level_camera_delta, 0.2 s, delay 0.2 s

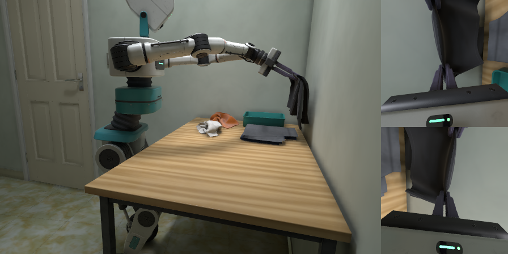R 496 24 1209, 85 46 -26, 44 -89 -13, 7. L 547 25 1369, 85 46 -26, -44 89 14, 8. Base. Camera 1120, 0 22 98, 100 -2 0

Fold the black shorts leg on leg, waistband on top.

R507501498500500497499 L506500499500500497497 B500500500
